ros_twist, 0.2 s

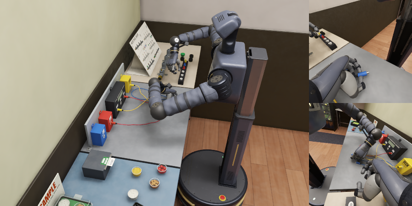R 338 -238 979, -38 15 -91, 37 93 0, 14, tips 17 26 107, 17 68 107, 6 44 74, -10 40 66, -21 39 60. L 323 -30 866, -35 21 -91, 46 89 3, 1, tips 17 -35 106, 21 -57 108, 7 -43 64, -10 -41 57, -22 -41 52. Base. Camera 144 1410 1985, 17 -77 -61, -98 -21 0

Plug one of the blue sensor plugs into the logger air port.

right_twist: {linear: {x: 0.000, y: 0.000, z: 0.000}, angular: {x: 0.00, y: 0.00, z: 0.00}}
right_gripper: {position: 0.014}
right_thumb: {thumb_x: 0.000, thumb_y: 0.000, thumb_z: 0.000}
right_index: {index_x: 0.000, index_y: 0.000, index_z: 0.000}
right_middle: {middle_x: 0.000, middle_y: 0.000, middle_z: 0.000}
right_ring: {ring_x: 0.000, ring_y: 0.000, ring_z: 0.000}
right_little: {little_x: 0.000, little_y: 0.000, little_z: 0.000}
left_twist: {linear: {x: 0.021, y: 0.012, z: 0.061}, angular: {x: 0.04, y: 0.01, z: -0.59}}
left_gripper: {position: 0.000}
left_thumb: {thumb_x: 0.000, thumb_y: 0.000, thumb_z: 0.000}
left_index: {index_x: 0.000, index_y: 0.000, index_z: 0.000}
left_middle: {middle_x: 0.000, middle_y: -0.005, middle_z: -0.003}
left_ring: {ring_x: 0.000, ring_y: 0.000, ring_z: 0.000}
left_little: {little_x: 0.000, little_y: 0.000, little_z: 0.000}
cmd_vel: {linear: {x: 0.000, y: 0.000}, angular: {z: 0.00}}
